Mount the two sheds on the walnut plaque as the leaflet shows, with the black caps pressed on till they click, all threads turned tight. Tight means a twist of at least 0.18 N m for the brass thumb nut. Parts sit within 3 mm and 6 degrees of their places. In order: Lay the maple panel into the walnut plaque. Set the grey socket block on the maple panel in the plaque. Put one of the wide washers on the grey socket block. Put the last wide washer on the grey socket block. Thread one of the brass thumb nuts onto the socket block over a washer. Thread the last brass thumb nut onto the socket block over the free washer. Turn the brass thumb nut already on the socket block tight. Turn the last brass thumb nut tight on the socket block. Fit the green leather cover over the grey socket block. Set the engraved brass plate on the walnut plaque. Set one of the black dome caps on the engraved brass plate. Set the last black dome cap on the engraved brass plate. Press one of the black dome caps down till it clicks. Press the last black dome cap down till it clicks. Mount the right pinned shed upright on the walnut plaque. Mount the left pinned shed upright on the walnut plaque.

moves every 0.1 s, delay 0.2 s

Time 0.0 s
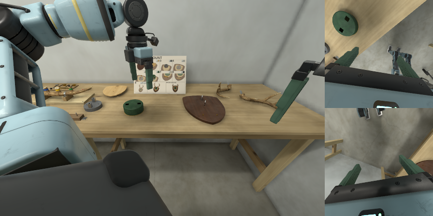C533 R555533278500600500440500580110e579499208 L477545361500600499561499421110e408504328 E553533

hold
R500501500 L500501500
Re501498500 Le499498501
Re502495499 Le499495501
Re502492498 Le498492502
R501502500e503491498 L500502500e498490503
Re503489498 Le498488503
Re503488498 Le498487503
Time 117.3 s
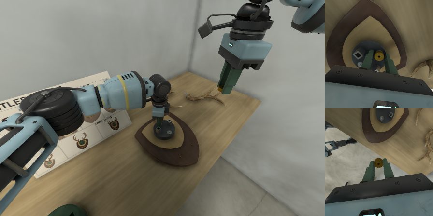C542 R542548322500600500502500600024e604507279 L495615347500600500512500599032e431552303 E500542

L499500500500543500500
L499501500500553500500e499500500
L499501500500558500500
L499501501500560501495
L499501501500560501500e500499500
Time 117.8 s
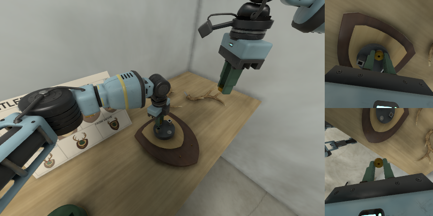C542 R542548322500600500502500600024e604507279 L494615347500600500580500560024e431551304 E500542

L499501501500559500500
L499501501500560500500
L499501501501560501500e500499500
L500501502501560501500
L500501502500560500500
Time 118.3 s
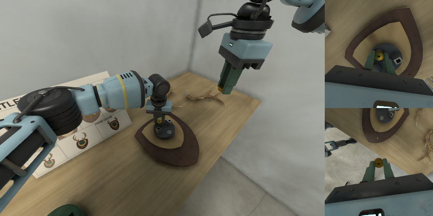C542 R542547322500600500502500600024e604507279 L494615347500600500594500466024e430551304 E500542

L500501502500559500500e500500500
L500501502501559500500
L501501502501560500500
L501501502501560500500e501499500
L501501501501560500500
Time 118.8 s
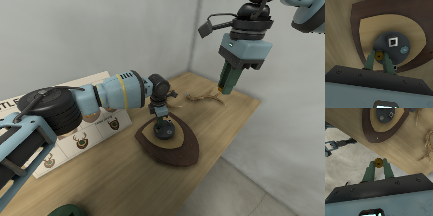C542 R542547322500600500502500600024e604507279 L494615347501600500512500401024e430552304 E500542

L501501501501560500500
L502501501501559500500
L502501501501560500500e502498500
L502501500501560500500
L501501500501560500500
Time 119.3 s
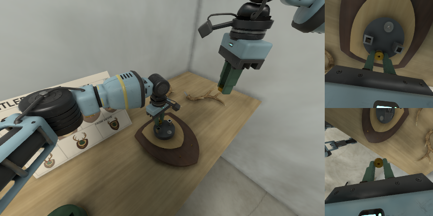C542 R542548322500600500502500600024e604507279 L494615348501600500417500444024e431552303 E500542

L501501500500560500500
L501501500500558500500e501499500
L501501499500549500500
L501501499501537500500
L501501500500520500500
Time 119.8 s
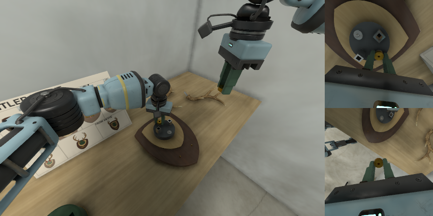C542 R542548322500600500502500600024e604507279 L494615348500600500412501547024e431552304 E500542

L501501500500507500500
hold
hold
L500501500500486500510
L500501500500471500508
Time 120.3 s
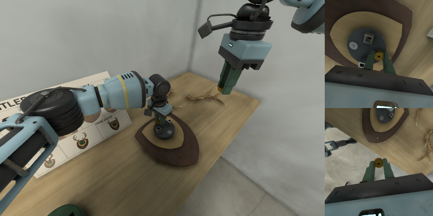C542 R542548322500600500502500600024e604507279 L495615348500600500426500568024e431552304 E500542

L500500500500456500500e499498500
L500499499500446500500
L500499499500442500500
L500500500500441499500e499498500
L500500500500440499500
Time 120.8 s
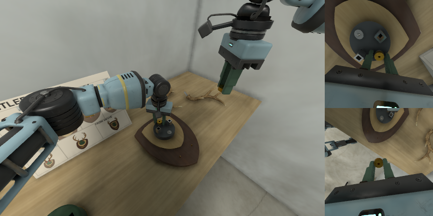C542 R542548322500600500502500600024e604507279 L495615347500600500400500504032e431552303 E500542

L500500500500439500500
L500501499500440500500e500500500
L500500500500440500500
L500499500500441499500
L500500500500440499500e499499500
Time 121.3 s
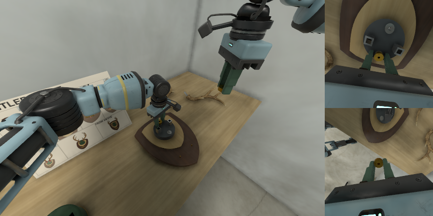C542 R542548322500600500502500600024e604507279 L495615347500600501451501413032e431551303 E500542

L500500500499440500500
L500500500499440500500
L501501499500441500500e500499500
L500500500500440499500
L500499500500440499500
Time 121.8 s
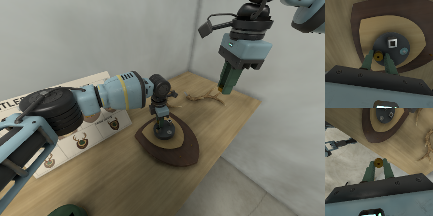C542 R542548322500600500502500600024e604507279 L495615347500600500556500417032e431552303 E500542

L500500500500440500500e501499500
L501501500500440500500
L501500501500441499500e501498500
L500500500500441499500
L499499500500440500500
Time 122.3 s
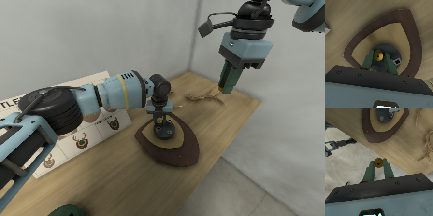C542 R542547322500600500502500600024e604507279 L495615347500600501599500512032e431551303 E500542

L499501500499440500500e501500500
L500500501500442499500
L500500501500451499500
L500500500500463500500
L500500500500480500500
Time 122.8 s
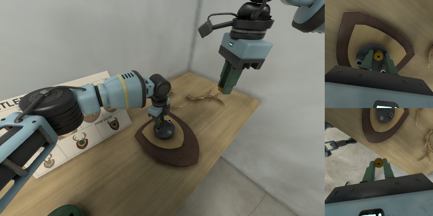C542 R542547322500600500502500600024e604507279 L495615347500600500530500596032e431551303 E500542

L501500500500493500500
hold
hold
L500500499500514500488e499496500
L500500499500529500500
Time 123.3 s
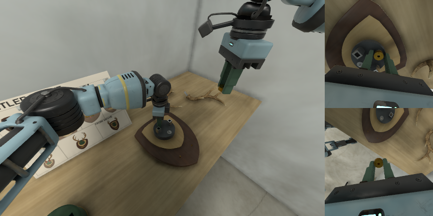C542 R542547322500600500502500600024e604507279 L495615347500600500511500599032e432552303 E500542

L499500500500543500500
L499500500500554500500
L499500500500559500500e499498500
L500500500501560500494
L500500500501559501500
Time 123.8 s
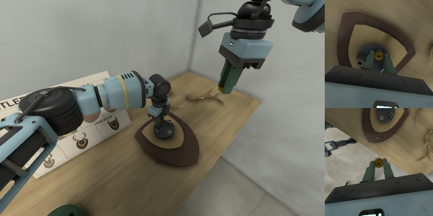C542 R542547322500600500502500600024e604507279 L495615347500600500573500568025e431551303 E500542

L500500500500560501500e500499499
L500500500500560500500
L500500500500560500500
L500500500500560500500e500499500
L500500500500560500500
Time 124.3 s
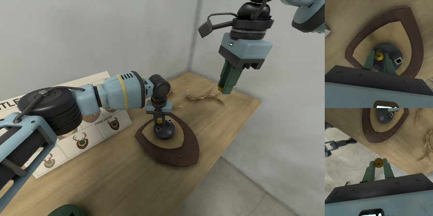C542 R542548322500600500502500600024e604507279 L494615347500600500594500466025e430552303 E500542

L501500500501560501500
L501500500501559501500
L501500500500560500500e501499501
L501500500500560500500
L501500500500560500500
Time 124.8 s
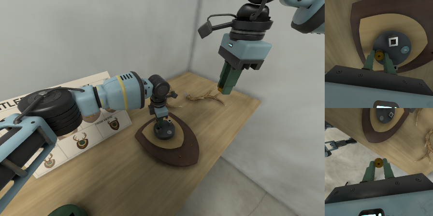C542 R542548322500600500502500600024e604507279 L494615347500600500501500400025e430552303 E500542

L501500500500559500500e501499500
L501500499500560501500
L501500499500560501500
L501500499500560500500e501500500
L501500499500560500500
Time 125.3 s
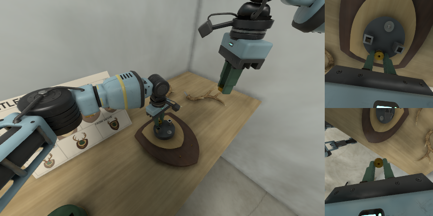C542 R542547322500600500502500600024e604507279 L494615348500600500417501445025e431552303 E500542

L501500499500560501500
L500500499500558501500e501499500
L500500499500548501500
L500500499500537501500
L500500499500521500500
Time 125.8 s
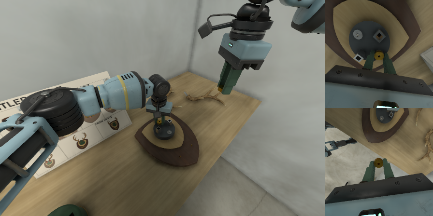C542 R542548322500600500502500600024e604507279 L495615348500600500412500547025e431552303 E500542

hold
hold
hold
L499500499499486500510
L499500500499471500507
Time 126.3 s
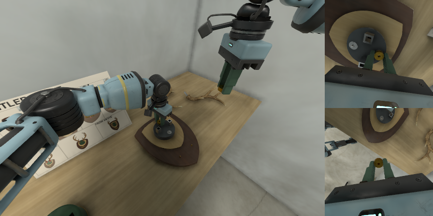C542 R542548322500600500502500600024e604507279 L495615348501600500427500568025e431552303 E500542

L499500500500456500500e499498500
L499500500500446500500
L499500500500441500500
L499500500500440500500e499498500
L499500500500440499500
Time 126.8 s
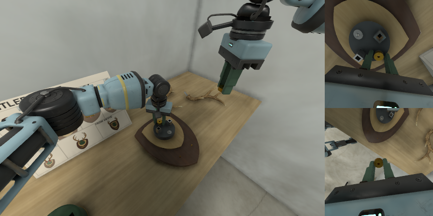C542 R542548322500600500502500600024e604507279 L494615348500600500400500493032e431552303 E500542

L499499500500441499500
L500500499500440500500e500499500
L500500499500440500500
L500499499500441500500
L500500499499440499500e499499500
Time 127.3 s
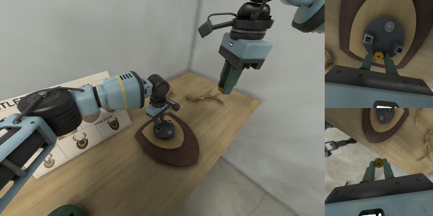C542 R542547322500600500502500600024e604507279 L494615347500600501451501413032e430551303 E500542

L500500499500440499500
L500500499500440500500
L501500499499440500500e501499499
L501500500500441499500
L501499500500441500500
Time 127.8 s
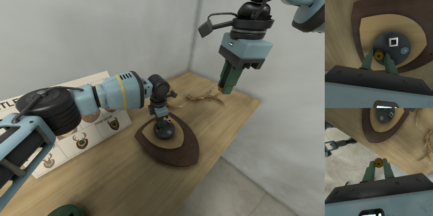C542 R542547322500600500502500600024e604507279 L494615347500600500556500417032e430551303 E500542

L501501499499441500500e501499500
L501500500500440499500
L501499500500440500500
L501499500500441500500e502499500
L501500501500440500500
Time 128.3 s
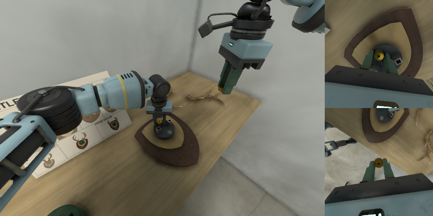C542 R542547322500600500502500600024e604507279 L494615347500600500599500512032e431551303 E500542

L500500501500440499500
L500501500500442499500e500499500
L500500501500451500500
L500499501500464500500
L500501500500480500500
